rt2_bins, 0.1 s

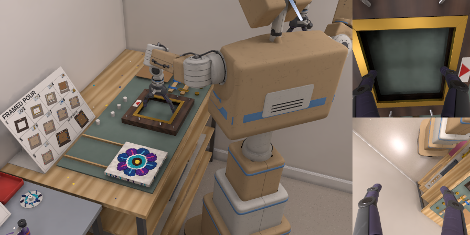R 362 -362 1144, 0 0 -100, 0 100 0, 126, tips 0 -74 146, 0 74 147. L 481 289 841, 1 1 -100, 64 77 2, 126, tips 0 72 145, 0 -83 141. Base. Camera -967 713 1937, 75 -27 -61, -34 -94 1

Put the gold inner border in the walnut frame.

0 128 128 128 128 128 128 0 128 128 128 128 128 128 128 128 127 128 128 128 0 128 127 129 128 128 128 128 128 128
